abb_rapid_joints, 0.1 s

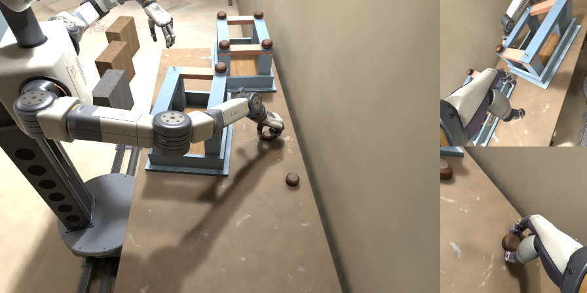R joints 85 24 -103 60 67 -45 44, 749 -154 19, 0 0 -100, 99 10 0, 41, tips 15 18 125, 24 74 126, 6 74 125, -9 40 66, -21 39 59. L joints 57 75 -31 126 100 -80 -1, 419 260 242, 0 0 -100, -65 76 0, 63, tips 15 -8 124, 24 -86 126, 6 -86 126, -10 -40 66, -21 -39 60. Torso joints 550. Camera 380 -898 821, 16 67 -73, 97 -24 -1
T_ROB_R: MoveAbsJ [84.8,24.0,-102.7,60.4,67.4,-45.0,44.2], vmax, fine, tool0;
T_ROB_R: g_MoveTo 41.1;
T_ROB_R: Set_thumb [15.0,17.8,124.9];
T_ROB_R: Set_index [24.1,73.8,125.6];
T_ROB_R: Set_middle [6.4,74.1,125.3];
T_ROB_R: Set_ring [-9.5,40.2,65.9];
T_ROB_R: Set_little [-21.1,38.7,59.4];
T_ROB_L: MoveAbsJ [57.0,75.0,-30.9,126.0,100.0,-79.6,-0.8], vmax, fine, tool0;
T_ROB_L: g_MoveTo 63.0;
T_ROB_L: Set_thumb [14.9,-7.6,124.1];
T_ROB_L: Set_index [24.1,-85.6,125.6];
T_ROB_L: Set_middle [6.4,-85.5,125.7];
T_ROB_L: Set_ring [-9.8,-40.4,65.9];
T_ROB_L: Set_little [-21.0,-39.4,59.6];
Set_torso [549.7];

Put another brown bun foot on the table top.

T_ROB_R: MoveAbsJ [84.9,24.1,-102.7,60.5,67.4,-45.1,44.2], vmax, fine, tool0;
T_ROB_R: g_MoveTo 24.4;
T_ROB_R: Set_thumb [16.0,31.6,122.0];
T_ROB_R: Set_index [23.1,69.2,124.1];
T_ROB_R: Set_middle [6.4,69.3,123.7];
T_ROB_R: Set_ring [-10.0,40.2,63.5];
T_ROB_R: Set_little [-20.5,39.2,56.9];
T_ROB_L: g_MoveTo 63.1;
T_ROB_L: Set_thumb [14.7,-7.7,124.1];
T_ROB_L: Set_index [24.0,-85.4,125.6];
T_ROB_L: Set_middle [6.4,-85.4,125.7];
T_ROB_L: Set_ring [-9.8,-40.4,65.7];
T_ROB_L: Set_little [-21.6,-39.4,59.6];
